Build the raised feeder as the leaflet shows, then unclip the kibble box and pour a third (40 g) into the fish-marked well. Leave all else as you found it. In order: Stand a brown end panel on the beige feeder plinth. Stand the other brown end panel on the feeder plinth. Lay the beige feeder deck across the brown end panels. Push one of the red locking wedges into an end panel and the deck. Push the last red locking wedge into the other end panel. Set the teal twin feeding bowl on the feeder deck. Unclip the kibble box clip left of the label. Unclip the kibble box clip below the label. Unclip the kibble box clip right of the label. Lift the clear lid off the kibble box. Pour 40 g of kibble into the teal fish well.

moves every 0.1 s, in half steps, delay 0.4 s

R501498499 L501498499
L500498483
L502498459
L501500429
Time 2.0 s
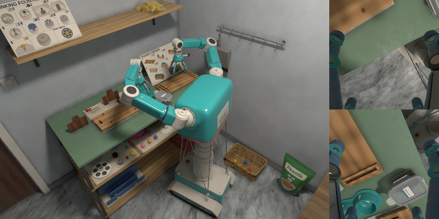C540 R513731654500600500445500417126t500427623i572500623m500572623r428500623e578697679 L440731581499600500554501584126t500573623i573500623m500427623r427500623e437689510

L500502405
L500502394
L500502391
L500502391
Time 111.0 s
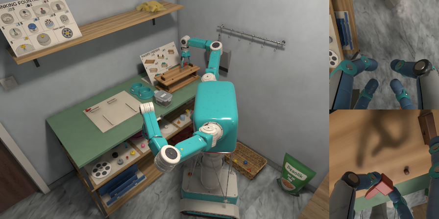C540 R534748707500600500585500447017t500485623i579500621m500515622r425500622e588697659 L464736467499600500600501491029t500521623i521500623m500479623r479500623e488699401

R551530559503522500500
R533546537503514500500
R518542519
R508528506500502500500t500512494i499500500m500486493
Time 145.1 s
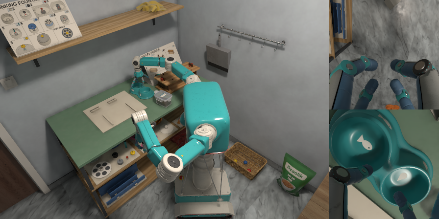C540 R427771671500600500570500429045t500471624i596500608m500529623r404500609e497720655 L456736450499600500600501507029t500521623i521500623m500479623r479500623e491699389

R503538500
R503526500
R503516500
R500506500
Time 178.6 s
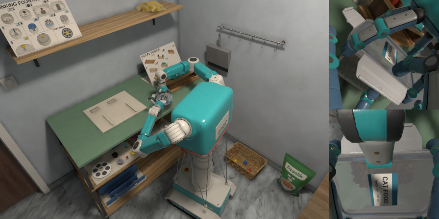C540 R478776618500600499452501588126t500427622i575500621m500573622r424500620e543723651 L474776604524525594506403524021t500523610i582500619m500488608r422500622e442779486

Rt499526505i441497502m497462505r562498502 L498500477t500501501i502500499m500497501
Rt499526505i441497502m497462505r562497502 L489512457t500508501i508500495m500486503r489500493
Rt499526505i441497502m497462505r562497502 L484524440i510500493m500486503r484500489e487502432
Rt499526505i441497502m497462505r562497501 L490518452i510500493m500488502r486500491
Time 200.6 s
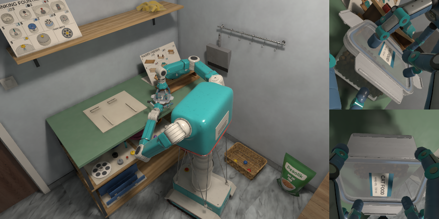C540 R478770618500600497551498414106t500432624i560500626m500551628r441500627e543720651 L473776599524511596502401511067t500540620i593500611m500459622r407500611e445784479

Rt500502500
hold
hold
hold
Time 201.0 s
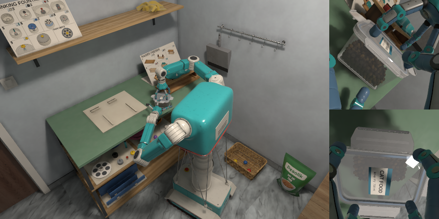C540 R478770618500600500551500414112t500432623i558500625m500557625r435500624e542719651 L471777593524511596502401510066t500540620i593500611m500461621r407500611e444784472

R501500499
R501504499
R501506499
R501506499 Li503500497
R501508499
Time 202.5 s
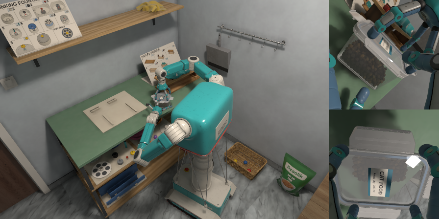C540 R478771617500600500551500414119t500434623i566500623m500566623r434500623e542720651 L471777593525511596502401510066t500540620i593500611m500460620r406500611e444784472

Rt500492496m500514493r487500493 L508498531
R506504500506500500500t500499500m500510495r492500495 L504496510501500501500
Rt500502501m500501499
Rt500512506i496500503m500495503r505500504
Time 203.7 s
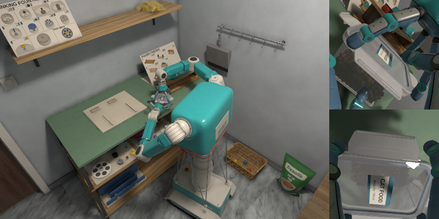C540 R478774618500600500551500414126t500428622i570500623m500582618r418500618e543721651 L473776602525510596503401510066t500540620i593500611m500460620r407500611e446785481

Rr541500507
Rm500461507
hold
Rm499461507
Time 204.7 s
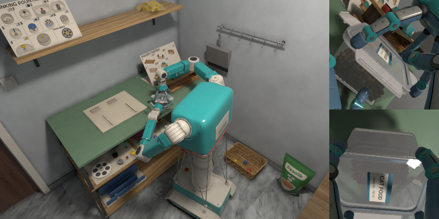C540 R478773618499600500551501414126t500429623i560500626m500578620r422500620e543721651 L474776602525510596503401510066t500540620i593500611m500460620r407500611e446785481

R500498492486500500500i467501500m498461507r539501507 L508494520m500499503
R500500492483500503500
R500504492483500503500i467500500r527500502 Lm500499504
R500508492t500514503i471500501m500481502r513500501 L506492509506500497500m500500505
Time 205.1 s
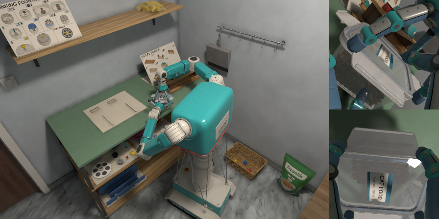C540 R478773619499600501551501414126t500429623i561500626m500577620r423500620e543721651 L474777606525511596503401511065t500540620i593500611m500461618r407500611e447784485

R500508489t500510502i477500501m500492501r502500500 L506492503
R499504487500498497500t500505501i485500502m500503500r492500500 L504494499m500500505
R499502487504498496500t500501500i492500502m500511499r485500499 L503494497
R500498489507500496500t500497499i498500500m500516497r480500497 L500494489
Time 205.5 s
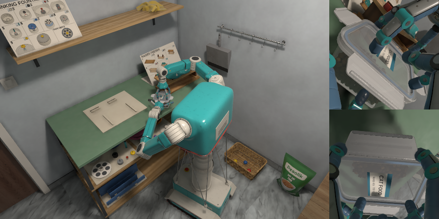C540 R478771619497600492551495414108t500432624i558500626m500553626r453500627e546721652 L474777607524513596504401512067t500540620i593500611m500460617r407500611e447784486

R500494492509500497500t500496499i502500500m500518496r482500496 L498496474
R499492493508500500500t500495498i505500499m500514496r485500496 L490498446m500501500e485500447
R501492496508500500500t500504501i493500497m500497500r503500499 L483496428m500501498
Rt500507501i506500496m500498499r501500499 L490498449
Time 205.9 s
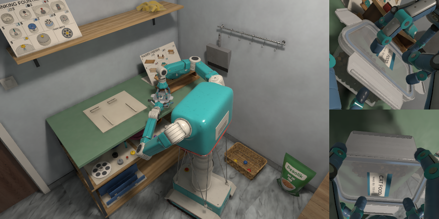C540 R478770619498600493551495414108t500431623i559500627m500552627r449500627e545721652 L474777605524512596503401511067t500540620i593500611m500459621r407500611e447784485

R501496499501500499500i507500497m500497500 L497496483m500500498
hold
Lm500500499
Ri501500500 L501498499
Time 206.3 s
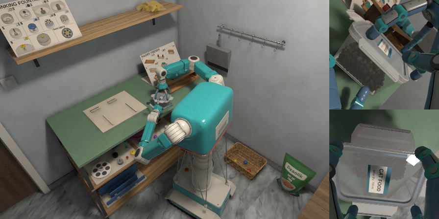C540 R478770618499600500551500414126t500427622i560500626m500569623r432500624e543719651 L472777595524510596502401510067t500540620i593500611m500460622r406500611e445784474

hold
R501500499
R501504499
R501506499 L501496499
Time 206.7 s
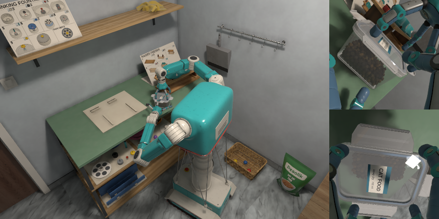C540 R478769618500600500551500414119t500434623i566500623m500566623r434500623e542719650 L471776593524510596502400510066t500540620i593500611m500460620r406500611e444784472

R501506499 Lr497500497
R501508499
R501508499 Li503500497
R501496499
hold
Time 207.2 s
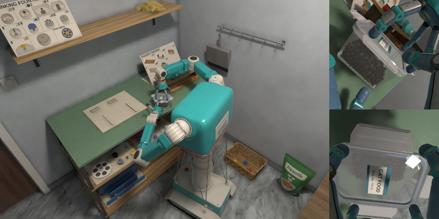C540 R478771617500600500551500414118t500434623i566500623m500566623r434500623e542720651 L471776593524510596502400510066t500540620i594500611m500460620r406500611e444784472

hold
hold
hold
Rm500501500
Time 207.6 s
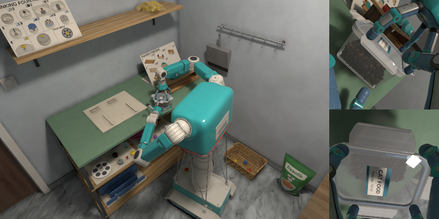C540 R478771617500600500551500414119t500434623i566500623m500566623r434500623e542720651 L471776593524510596502400510066t500540620i594500611m500460620r406500611e444784472

R501502501t500495500i505500500m500506500r495500500 L501498501
R501518501t500487496i513500496m500516495r487500496 L504498510
R501530499t500485494i515500494m500521491r483500493 L508498523
R504526499t500486493m500520490r485500493 L511498537
R504516501m500516491r490500494 L511498543
Rt500498499i502500499m500507495 L509498527
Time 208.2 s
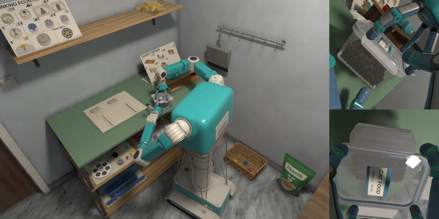C540 R478771618500600500551500414124t500431623i569500623m500568623r431500623e542720651 L471776593524510596502400510066t500540620i593500611m500460620r406500611e444784472

Rt500501501m500502498r501500500 L504498507
Rm500494503r504500502
R501496499t500509505i495500503m500500499r506500504
Rt500501501i488500506m500493505r512500508
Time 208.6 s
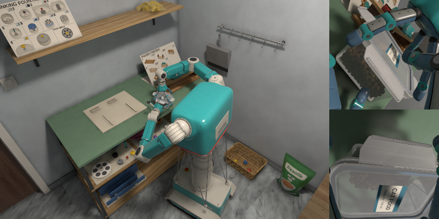C540 R478775618501600499551499414126t500416616i582500618m500590613r414500615e542722651 L473776601525510596502400510066t500540620i593500611m500460620r406500611e446785480

Ri488500505m500487508r500500501
Ri489500504m500486509r497500498
Ri492500501m500486506
Rt500506503i490500503m500492503r513500506
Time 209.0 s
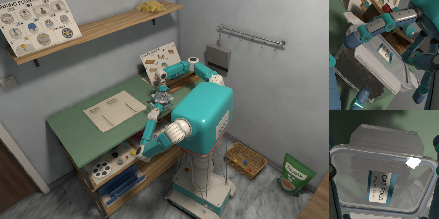C540 R478775618500600500551500414126t500419618i581500619m500588613r417500617e542722651 L473776602525510596502400510066t500540620i593500611m500460620r406500611e447785481

Rt500516506i477500504m500479506r529500510
Rt500526508i463500503m500465507r542500510
Rt500524507i460500502m500458508r540500508
Ri461500501m500456508
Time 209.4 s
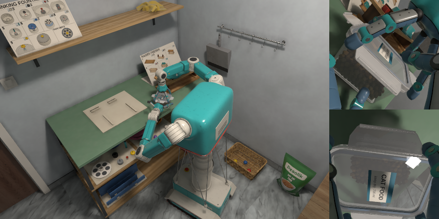C540 R478775618500600500551500414126t500417617i568500623m500578620r417500617e542722651 L473776601524510596502400510066t500540620i593500611m500460620r406500611e447785481

Ri461501501m500455508r537501507
Ri461501501m501457508r537501507
Ri462502501m501458508r536502507
Ri462502501m501457508r536502507
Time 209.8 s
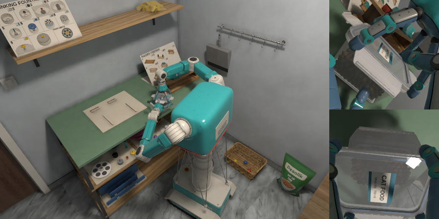C540 R478774618500600500551500414126t500425621i564500624m500579619r425500621e542722651 L473776601524510596502400510066t500540620i593500611m500460620r406500611e447785481

Rt500519505i462502501m501456508r536502507 L503498500
Ri461503501m502456508r535503507 L504498510
Ri461503501m502455508r535503507 L507498521
Rt501519505i462504501m502455508r535504507 L508496526
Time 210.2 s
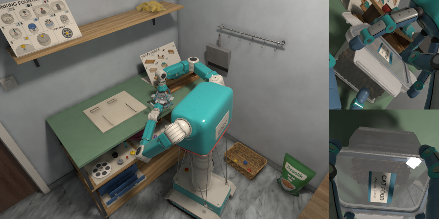C540 R478774618500600500551500414126t500425621i564500625m500579619r425500621e542722651 L473776601524510596502400510066t500540620i593500611m500460620r406500611e447785481

Rt501519505i462504501m502455508r535504507 L509496524
R501498496494500500500t501519505i461505501m502455508r534505507 L507496521r497500497
R502496493489500503500t501519505i461505501m503454507r533505506 L507494521
R500494492484498504500t501519505i461505501m503452506r532505506 L505494517m500499503
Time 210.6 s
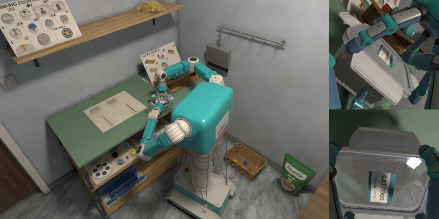C540 R478774618500600500551500414126t500425621i564500625m500579619r425500621e542722651 L474777605525510596502400510066t500540620i594500611m500460620r406500611e447785483

R500494489483498505500t501519505i460505501m503453506r531505506
R500492486486498505500t501519505i460505501m503455506r530505506 L504494504m500499504
R502492484t500522505i461500501m500463506r539500505 L501492496
R499504490497498500500i463500500m500476501r527500501 L501494496m500499504
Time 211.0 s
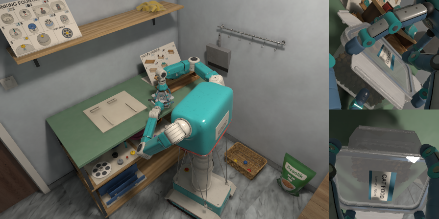C540 R478774619499600497550498413126t500424621i566500625m500577621r426500622e544722651 L475777607525512596502401512065t500540620i594500611m500461617r406500610e448784486

R497506491504498499500t500520504i467500497m500475499r521500497 L501496496
R499504493509498497500t500521504i468500495m500482500r517500497 L499496487m500500503
R500504494510500496500t500516504i475500497m500492501r506500498 L496496476
R500502497511500497500t500510503i484500498m500502500r487500499 L488498453m500501499e484498452
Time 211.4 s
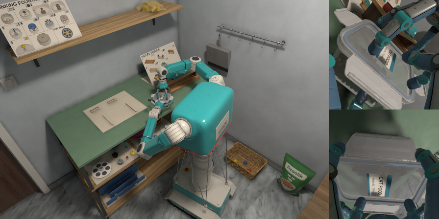C540 R479771619497600491551493414108t500431623i557500626m500553627r452500628e546722652 L474777606524512596503401511067t500540620i594500611m500459620r406500610e448784486

R501502499511500497500t500506502i490500499m501508500r478500499 L483496430
R503502500509500497500t500504502i494499500m501512499r484500500 L487498443m500501498
Rt500502501i496499500m501515498r489500499 Li503500497
Rt500501501i497499500m501514498r493500499
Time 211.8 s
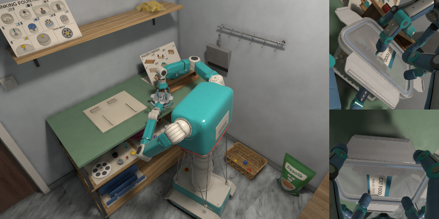C540 R478770618498600496551497414103t500432624i555500625m500548627r463500626e544721651 L474776602524510596503401510067t500540620i594500611m500459623r406500610e447785482

Rt500501500i499500500m500510498r494500499
Rt500501500i500501500r494500499
Rt500501500i501501499m500505499
Rt500500501r496500499
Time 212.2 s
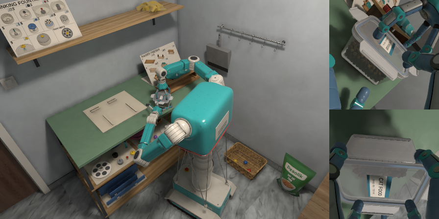C540 R478770618499600499551500414115t500431624i557500624m500558626r444500626e543720651 L471777593524510596502401510066t500540620i594500611m500460621r406500610e444784472

R500500497t500499500m500503499
R500502497t500501500i499500500m500500499r499500499
R501506499t500505501i493500501m500495501r505500501
R501508499t500509503i486500502m500488503r512500502
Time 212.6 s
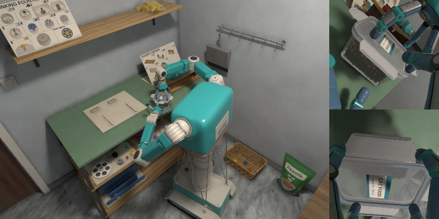C540 R478770618499600500551500414123t500430623i558500624m500566625r438500625e543720651 L471776593524510596502401510066t500540620i594500611m500460620r406500610e444784472

R501496499t500510503i484500501m500485503r514500502
Rt500508502i487500501m500488503r509500501
Rt500509501i487500500m500490501r507500500
Ri487500500m500493501
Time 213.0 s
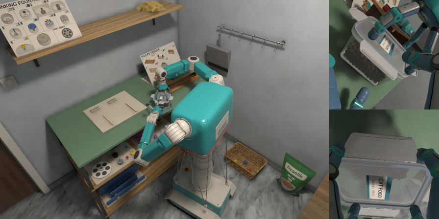C540 R478771618499600500551500414124t500430624i558500624m500567624r438500624e543720651 L471776593524510596502400510066t500540620i594500611m500460620r406500610e444784472

hold
hold
R501496501t500507502i489500501m500495501r501499500
R501492501t500502501i496500500m500498500
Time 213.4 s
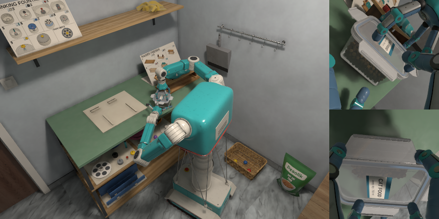C540 R478771617500600499551500414117t500432624i556500624m500562625r447500625e543720651 L471776593524510596502400510066t500540620i594500611m500460620r406500610e444784472

Rt500499500i501500500m500501500r499500500 Lr497500497
R501494499t500498500i502500500m500504500r497500500
Rt500498500i503500500m500506500r495500500
Rt500497500i504500500m500506500r494500500
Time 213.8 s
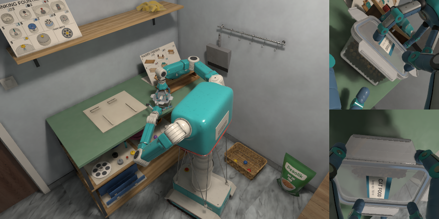C540 R478770618500600499551500414116t500431623i556500624m500560625r448500625e543720651 L471776593524510596502400510066t500540620i594500611m500460620r406500610e444784472

Rt500492497i518500498m500513495r483500498
Rt500486492i529500490m500521489r474500492
Rt500480486i531500485m500528483r468500486
Ri519500488m500520487r476500487
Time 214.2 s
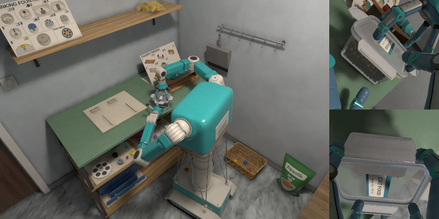C540 R478770618500600500551500414124t500428623i559500624m500565625r445500625e543720651 L471776593524510596502400510066t500540620i594500611m500460620r406500610e444784472

Rt500493494i509500493m500509493
hold
Ri500500499
Rr499500499
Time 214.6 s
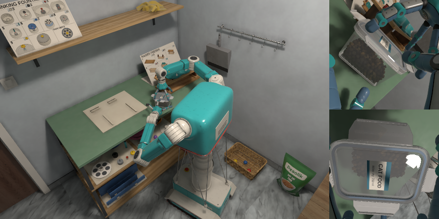C540 R478770618500600500551500414126t500410613i588500614m500588614r417500617e542720651 L471776593524510596502400510066t500540620i594500611m500460620r406500610e444784472

R496502504500508500500t500501500 L500496517
R487510510500516500500t500504503i497500502m500497502r501500500 L498498538
R490516510500514500500t500506505i495500504m500495504r504500503 L498498549500508500500
R497516503t500505504r505500503 L499498548500518500500
R501512499t500505504i495500504m500495504 L494498531499514501500
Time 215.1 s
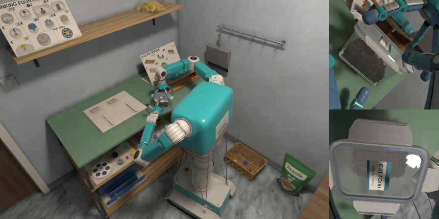C540 R478770618500600500551500414126t500407609i592500611m500591611r408500611e542720651 L471776593524510596502400510066t500540620i594500611m500460620r406500610e444784472

R501510499t500504503i496500503r503500502 Li503500497
Rt500502502i495500503m500496503r503500502 L500498500
Rt500507504i489500506m500489506r510500506
Rt500501500i499500500m500499500r503500502
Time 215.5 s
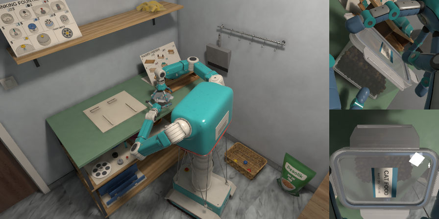C540 R476773619500600500544500410126t500412613i588500614m500587614r410500613e542721650 L471776603531510595503400509066t500540620i594500611m500460620r406500610e438775482

Rt500503502i498500501m500497502r501500501
Rt500509505i492500504m500491504r507500505
Rt500511506i490500505m500489505r511500506
Rt500511504i490500504m500489503r512500505
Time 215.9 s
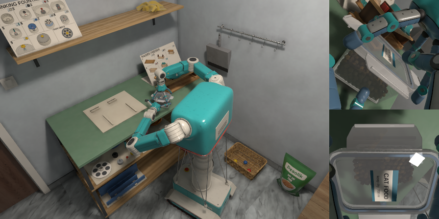C540 R476775619500600500544500410126t500416617i582500618m500582618r415500616e541722650 L470777604533510594503401510066t500540620i594500610m500460620r406500610e435770484

Rt500500499i502500500m500501500r509500503
Rt500505502i490500504m500489505r510500504
Rt500515505i473500507m500473508r524500507
Rt500525506i458500507m500458507r537500507
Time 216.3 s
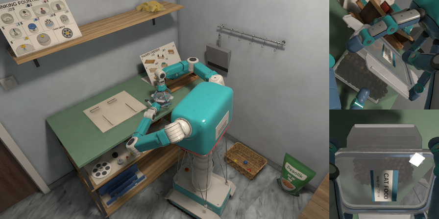C540 R476775619500600500544500410126t500424621i577500621m500577621r422500620e541722650 L470777604533510594503401510066t500540620i594500610m500460620r405500610e435770484

Rm501460506
Ri459500506m501463505
Ri461500506m501464505r537500506
Rm501465505
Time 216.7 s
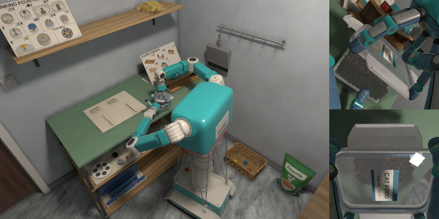C540 R476774619500600500544500410126t500425621i577500621m500576621r425500621e541722650 L470777604533510594503401510066t500540620i594500610m500460620r405500610e435770484

Rm502465505
Rm502465505
Rm502465505
Rm502465505 L503496503
Rt501523505m502465505 L504496507
Rt501523505i460499506m502465505 L506496509
Rt501523505i460499506m503465505r536499506 L506498509
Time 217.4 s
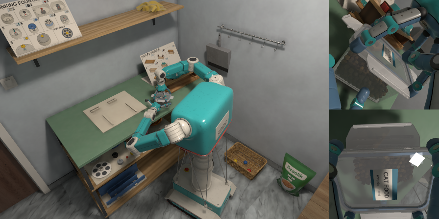C540 R476774619500600500543500410126t500427622i575500621m500572623r426500622e541722650 L470777604533510594503401510066t500540620i594500610m500460620r405500610e435770484

Rt501523505i460499506m503465505r536499506 L504498510
Rt501523505i460499506m503466505r536499506 L504496510
Rt501523505i460499506m503466505r536499506 L504496507
Rt501523505i460499506m503466505r536499506 L504496507
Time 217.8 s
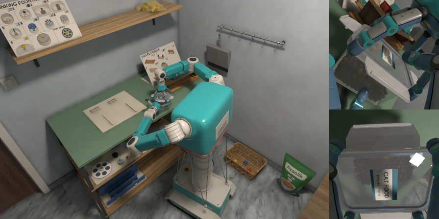C540 R476774619500600500544500410126t500427622i575500621m500572623r426500622e541722650 L471776606533511594504401510066t500540620i594500610m500460620r405500610e435770486

R501498499t501523505i460499506m504466505r536499506 L501498499i503500497
Rt501523505i460499506m504466505r536499506 L500496497
Rt501523505i460499506m504466505r536499506
Rt501523505i460499506m504466505r536499506
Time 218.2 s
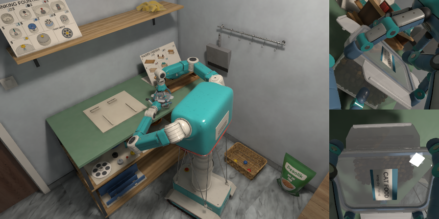C540 R476774619500600500544500410126t500427622i575500621m500572623r426500622e541722650 L471777607533511594504401510066t500540620i594500610m500461620r405500610e436770488

R501498499t501523505i459499506m504466505r536499506
Rt501523505i459498506m504466505r536498506
Rt501523505i459498506m505466505r536498506
R501494499494500503500t501523505i459498506m505466505r536498506 L503498500
R501492501489500505500t501524505i459498506m505467505r536498506 L503498503
R501490501486500505500t501524505i459498506m505467505r535498506
R501488499486500505500t501524505i459498506m505467505r535498506 L503496503
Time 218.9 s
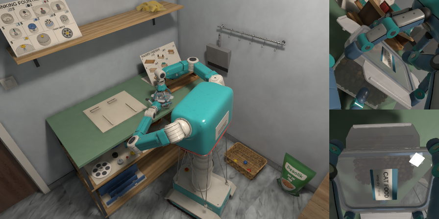C540 R476774619500600500544500410126t500427622i575500621m500572623r426500622e541722650 L471776607533511594503401510066t500540620i594500610m500460620r405500609e436770488

R501490496490500504500t501524505i459498506m505467505r535498506
R501494499t501524505i459498506m505467505r535498506 Lm500498500
Rt501524505i458498506m505467505r535498506
Rt501524505i458498506m505467505r535498506
